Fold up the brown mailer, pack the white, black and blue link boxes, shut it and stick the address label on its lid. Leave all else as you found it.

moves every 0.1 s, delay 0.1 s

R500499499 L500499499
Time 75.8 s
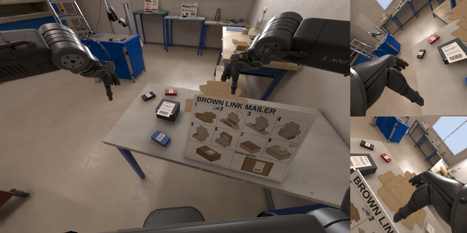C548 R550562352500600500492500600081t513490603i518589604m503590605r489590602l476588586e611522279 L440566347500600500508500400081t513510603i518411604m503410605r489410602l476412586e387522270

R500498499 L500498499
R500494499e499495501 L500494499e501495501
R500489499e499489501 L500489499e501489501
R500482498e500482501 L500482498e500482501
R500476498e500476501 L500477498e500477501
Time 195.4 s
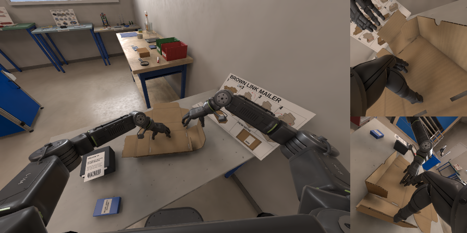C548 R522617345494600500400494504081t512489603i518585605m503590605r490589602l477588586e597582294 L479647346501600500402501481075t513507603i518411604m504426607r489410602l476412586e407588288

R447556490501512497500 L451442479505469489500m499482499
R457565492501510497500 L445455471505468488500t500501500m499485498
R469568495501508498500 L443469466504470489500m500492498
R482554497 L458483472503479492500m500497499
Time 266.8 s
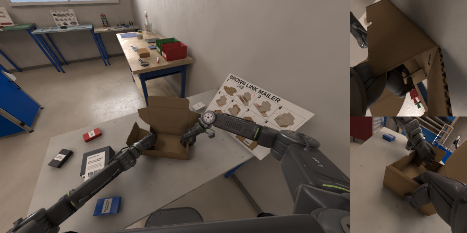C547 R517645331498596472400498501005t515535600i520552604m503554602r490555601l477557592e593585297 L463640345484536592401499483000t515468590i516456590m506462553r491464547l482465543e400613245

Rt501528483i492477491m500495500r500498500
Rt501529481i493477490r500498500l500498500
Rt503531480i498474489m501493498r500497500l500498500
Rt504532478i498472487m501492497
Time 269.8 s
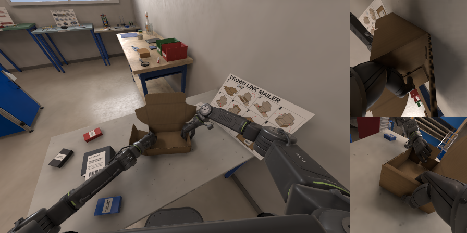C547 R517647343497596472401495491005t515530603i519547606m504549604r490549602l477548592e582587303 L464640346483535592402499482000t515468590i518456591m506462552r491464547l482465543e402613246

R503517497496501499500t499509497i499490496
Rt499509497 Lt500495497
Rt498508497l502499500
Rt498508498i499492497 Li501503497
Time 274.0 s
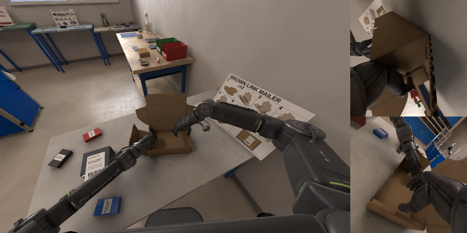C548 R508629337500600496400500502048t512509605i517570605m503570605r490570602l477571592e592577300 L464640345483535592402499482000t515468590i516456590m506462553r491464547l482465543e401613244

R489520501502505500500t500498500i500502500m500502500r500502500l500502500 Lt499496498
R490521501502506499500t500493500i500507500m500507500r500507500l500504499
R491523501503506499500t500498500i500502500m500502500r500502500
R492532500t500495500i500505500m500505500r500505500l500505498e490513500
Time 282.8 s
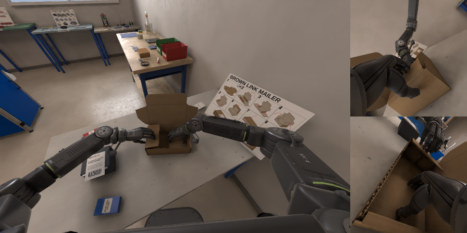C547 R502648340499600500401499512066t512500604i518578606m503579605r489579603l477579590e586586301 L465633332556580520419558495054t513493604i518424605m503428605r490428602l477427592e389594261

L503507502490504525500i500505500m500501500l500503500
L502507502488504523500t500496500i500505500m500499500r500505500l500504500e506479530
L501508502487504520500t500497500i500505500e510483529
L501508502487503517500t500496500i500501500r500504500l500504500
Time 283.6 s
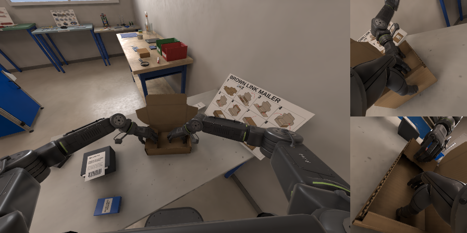C547 R501648339499600500401499512066t512500604i517578606m503579605r489579603l477579590e586586301 L465639332516599493401515494040t513484604i518432605m503431605r490435602l477434592e393584277

L498511501489502500500t500494499i500504500m500504500l500502500
L498511501490501500500t500495500i500504500l500503500
L498510501490501501500t500494499i500504499m500503499
L497509501490501503500t500493499i500505500m500503500r500502500l500503500
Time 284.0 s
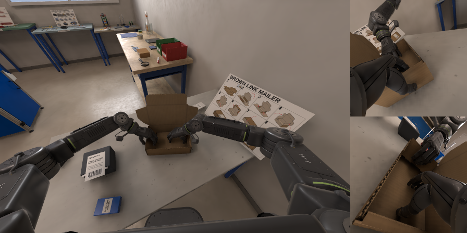C547 R501648339499600500401499512066t512500604i517578606m503579605r489579603l477579590e586586301 L464642332515597482401514494032t513480604i518436605m503434605r490435602l477436592e397586281

L497507500493501505500t500492498i500505499m500504499
L496506500496500507500t500492499r500503499l500502500
L497504500497500507500t500492498i500506499m500504499r500504499l500502500
L497503500497500506500t501492498i500507499m500504500l500502500
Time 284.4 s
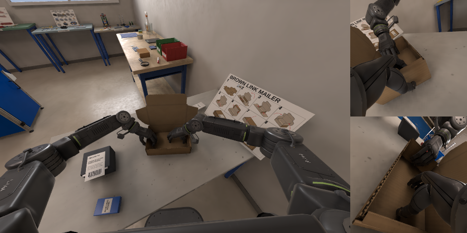C547 R501648339499600500401499512066t512500604i517578606m503579605r489579603l477579590e586586301 L463644332510596473401508494024t513474603i518439605m503437604r490437602l477439592e400586284

Lt501492498i500508499m500505500
Lr500503500
Lm500505499r500503500l500502500
L499502500500500501500t500493498i500507498r500503500
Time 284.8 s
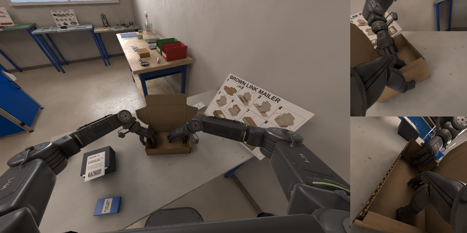C547 R501648339499600500401499512066t512500604i518578606m503579605r489579603l477579590e585586301 L462645332506595471400504494020t513472603i518441605m503439605r490439602l477440592e400586285

hold
Lr500503499
Li499507499
L498501499t501484495i499511498m500506499r500504499l500502500
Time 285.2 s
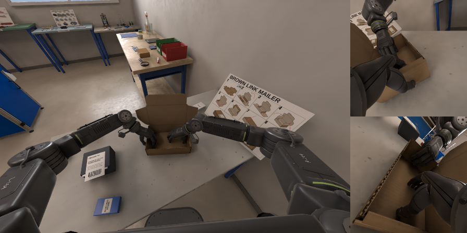C547 R501648339499600500401499512066t512500604i518578606m503579605r489579603l477579590e585586301 L463645332505595471400504494019t513472603i518442604m503440605r490440602l477441592e401585285

Lt501483494i499512497m500507498
L498501498t501482493i500513496m500507498
Lt502482493i500514496m501508498r500504499l501503500
Lt502481492i500514496m501508498r500504499
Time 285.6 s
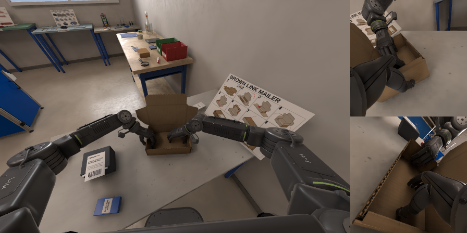C547 R501648339499600500401499512066t512500604i518578606m503579605r489579603l477579590e586586301 L462645332505595471400504494015t513470602i517443605m503441605r490441601l477442592e400585285

Lt502480492i500515496r500504499
Lt502479490i500515495m500509497
Lt503477490i499516495m500509497r500504500l500503500
hold
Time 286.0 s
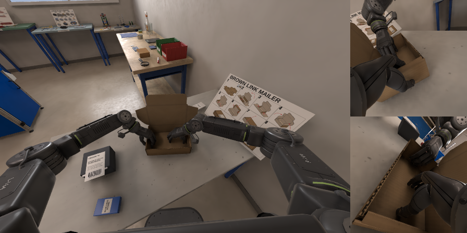C547 R501648339499600500401499512066t513500604i518578606m503579605r489579603l477579590e586586301 L462645331505595471400503494013t513469602i518444605m503443605r489442601l477443592e400585284

Lt503476489i499517494m501510497r501504499
Lt503475487i500518493r501505499l501504499
Lt504474486m501510496r501505499
hold
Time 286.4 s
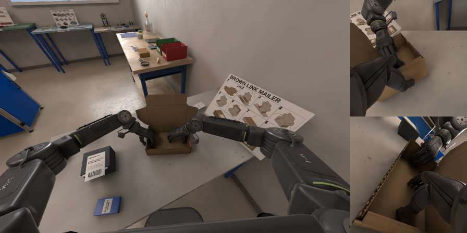C547 R501648339499600500401499512066t513500604i518578606m503579605r489579603l477579590e586586301 L462645331505595471400503494011t513469602i517445605m504444605r490443602l476445592e400585284

Lt504472486i500519493m500510496r500505499
Lt504472485
Lt504471484m500510496r500506499
L501502499500500499500t503474486i499517493m500509496r500505499
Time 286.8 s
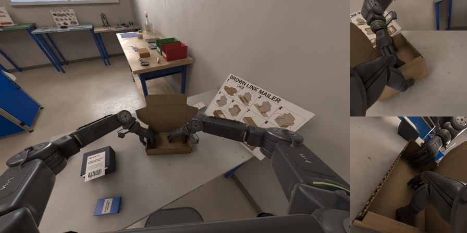C547 R502648339499600500401499512066t513500604i518578606m503579605r489579603l477579590e586586301 L462645331505595471400503494010t513468602i518446605m503445605r490445602l477446592e400585284

L501506499499499498500t502480491i499513495m500507497
L501509499t501485494i499510496m500506498r500504499
L501512499499499498500t501488496i499508497m501504498l500501500
L500514499499500499500t500491497i500507498r500503499
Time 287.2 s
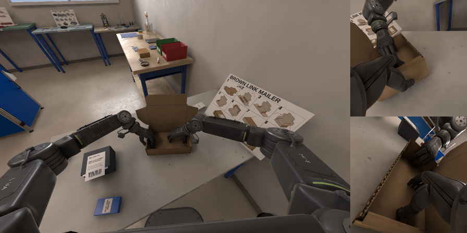C547 R502649339499600500401499512066t512500604i517578606m503579605r489579603l477579590e586586301 L462646332507595470400505493009t513468603i517447604m503446604r490446602l477446591e401586285

L500515499t500491497i500504499m500501499r500501500
L500512499t501490497m500500501
L499508499t500491497
L499503499i500502500
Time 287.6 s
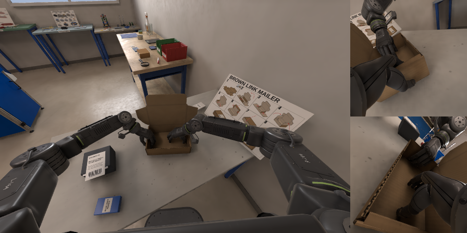C547 R501649340499600501401499512066t512500604i517578606m502579605r489579603l477579590e585586302 L462647333507596472400505494010t514470603i518449604m504447604r490447602l476447591e401587285

L499498499t500491497
L500496499t500492498
L500495499t500491498i500504499m500501500r500501500
Li500505498
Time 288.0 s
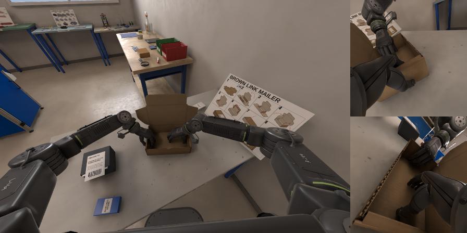C547 R501648339499600500401499512066t512500604i518578606m503579605r489579603l477579590e586586301 L462646332507595470400505494011t513470603i518447605m504447605r489447602l476447591e401586284

Lt502490497m500502499
Li500506498m500503499
hold
hold
Li499505499
Lt503490497
L500498499
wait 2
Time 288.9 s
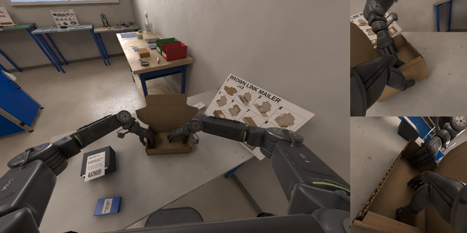C547 R502648339499600500401499512066t513500604i518578606m503579605r489579603l477579590e586586301 L462645331507595469400506494010t512470604i517448605m504447605r489447602l477447591e401586284

Lt504489496i500506498
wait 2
L500499500501500501500t504485494i500508497m500504499r500502499e498496501
L500499500502500502500t506472486i500516494m500507497r500504499l500501500
Lt508461473i499523489m500511495r501506498l500502500
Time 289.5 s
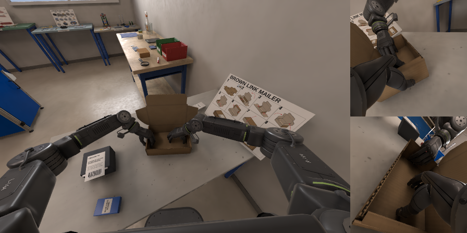C547 R502648339499600500401499512066t513500604i518578606m503579605r489579603l477579590e586586301 L462645331507595469400505493009t513469604i517448605m504447605r489447602l477447591e400586284

L501499500t508461473m500511495
Li498522489r501505499l500502500
hold
Lt507463473l501502500
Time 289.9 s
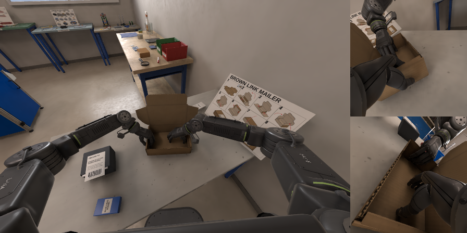C547 R502648339499600500401499512066t513500604i518577606m503578605r489579603l477579590e586586300 L462645331506596471400504494003t514466603i518451604m503450604r490450601l477449591e400585284

Lr500505498
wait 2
L502502500499499499500t507468479i499518491m501507497r500504499l500502500
L502505499498499498500t505474486i499514494m501505498r500503499l500501500
L502509499498499497500t505479490i500511496m501503499r500502499
L501512500t504482492i501509497m500502500
L501514499499500498500t504484493i500507497m500501500r500501500l500501500
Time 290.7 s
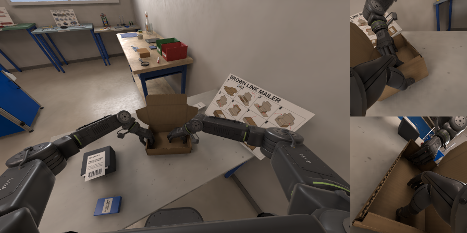C547 R502648339499600500401499512066t512500604i517577606m503578605r489579603l477579590e586586301 L462645331507595470400506493004t514467603i517451604m504450604r489450602l477450592e401586285

L501517499t500486494i499506498
L501519499499500500500t500487495i499505498
L501520499498499502500t499488496i500504499l501501500
Lt499488496
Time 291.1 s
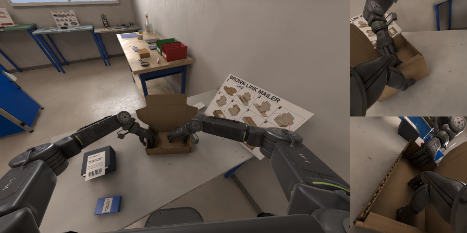C547 R501648340499600501401499512066t512500604i517578606m502579605r489579603l477579590e585586302 L462646333508596472400507495005t515469603i517452604m504451604r489451602l476451592e401587285

Lt499488496i500503499
hold
Lt499488496
hold
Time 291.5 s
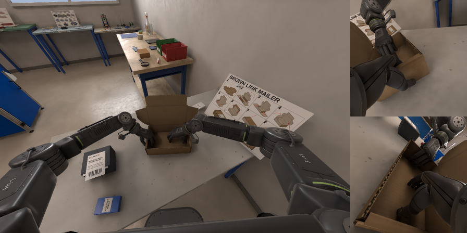C547 R501648340499600501401499512066t511500604i517578606m502579605r489579603l477579590e585586302 L462647333507596474400505494006t515470604i518452604m504451604r489451602l476452592e401587285

hold
hold
Lm500499500
hold
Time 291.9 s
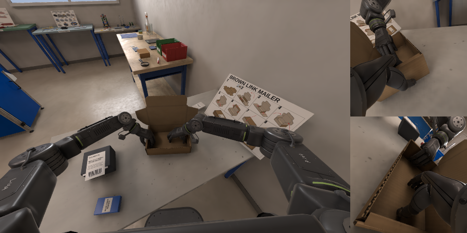C547 R501648340499600501401499512066t511500604i517578606m502579605r489579603l477579590e585586302 L462647333507596474400505494006t515470604i517452604m504451604r489451602l476452592e401587285

hold
L500509496494499500500
L500505496494499501500t499491498i500501500l501500500
L500500496t500497499l501500500
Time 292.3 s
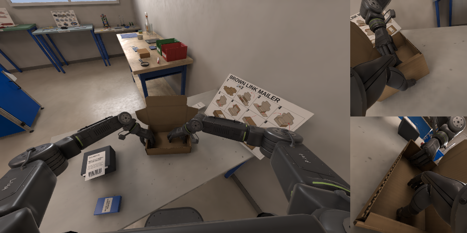C547 R501648340499600501401499512066t511500604i517578606m502579605r489579603l477579590e585586302 L462647333507596474400505494006t515470604i517452604m504450604r489451602l476452592e401587285

L500496498t501501500i500499500l500499500
L500494499t501501500m500498500r500498500
L500490500498499500500t501499500i500501500m500499500r500500499l501500500
L500483501503499500500t501500500i500500499r500499500l501499500
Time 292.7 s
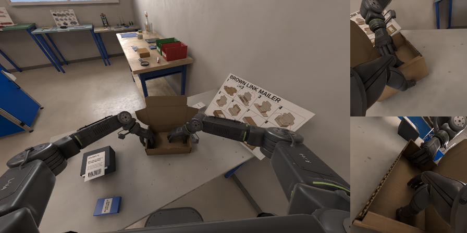C547 R501648339499600500401499512066t513500604i518578606m503579605r489579603l477579590e586586301 L462646331506596471400504494009t515472604i517451604m504450604r489451602l476451592e400586284

L499474502507500501500t501501499i500498499m500498500r500498500l500498500e487485497
L499466503511500501500t500508499i500491500m500493500r500491501l500491500e483481495
L500461504513500501500t499504500i500495501m500498501r500496500l500493500e482479494
L500460504513499500500t498508500i500492501m500494501r500492500l501491500e483481493
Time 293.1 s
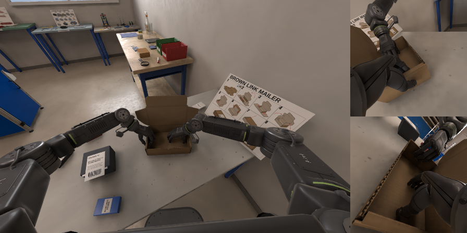C547 R501648339499600500401499512066t512500604i518578606m503579605r489579603l477579590e586586301 L462639332505597477400503493014t515474604i518448604m504447604r489447602l476448592e397582283

L500464503512499500500t498506501i500495501m500494501r500494500l501492500
L500475502508500500500
Li500497500
hold
